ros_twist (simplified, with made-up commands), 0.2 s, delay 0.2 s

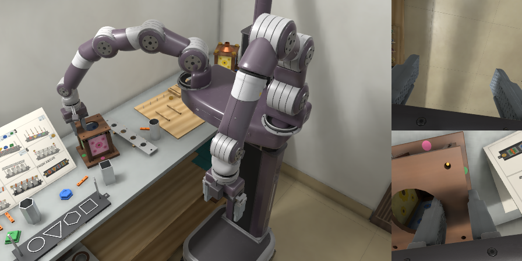R 375 -580 162, 0 0 -100, 97 -26 0, 31. L 389 207 332, 0 0 -100, 0 100 0, 94. Base. Camera 874 542 1108, -57 -51 -65, -66 75 -1

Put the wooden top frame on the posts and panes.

right_twist: {linear: {x: 0.000, y: 0.000, z: 0.000}, angular: {x: 0.00, y: 0.00, z: 0.00}}
right_gripper: {position: 0.000}
left_twist: {linear: {x: 0.000, y: 0.000, z: 0.000}, angular: {x: 0.00, y: 0.00, z: 0.00}}
left_gripper: {position: 0.094}
cmd_vel: {linear: {x: 0.000, y: 0.000}, angular: {z: 0.00}}
